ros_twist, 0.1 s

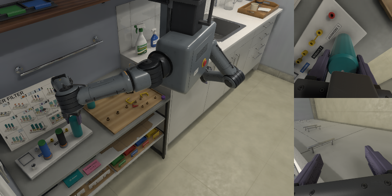R 19 -593 66, -4 -71 -70, -2 70 -71, 94. L 477 381 146, 0 1 -100, -91 -41 0, 58. Base. Camera -387 925 1118, 41 -64 -65, -84 -54 0

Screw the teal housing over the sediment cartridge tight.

right_twist: {linear: {x: 0.000, y: 0.000, z: 0.000}, angular: {x: 0.00, y: 0.00, z: 0.00}}
right_gripper: {position: 0.094}
left_twist: {linear: {x: 0.000, y: 0.000, z: 0.000}, angular: {x: -0.01, y: 0.01, z: -2.05}}
left_gripper: {position: 0.056}
cmd_vel: {linear: {x: 0.000, y: 0.000}, angular: {z: 0.00}}
